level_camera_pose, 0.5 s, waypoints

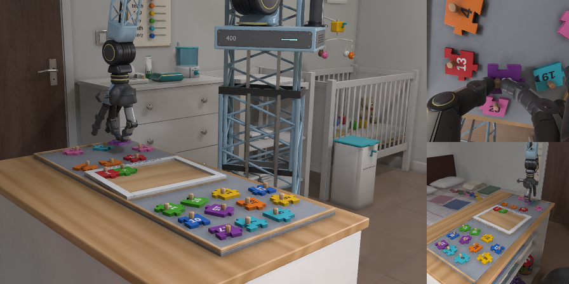R -305 400 1737, 0 100 0, -78 0 63, 6, tips 0 -16 175, 30 105 172, 0 13 178, -30 105 172. Base. Camera 480, 0 24 97, 100 -1 0
R424600684500600500422500563006t500500500i500500500m500500500r500500500 B500500500

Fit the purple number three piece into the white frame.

R430597671500600500401500485000t500506497i500491504m500489495r500491504
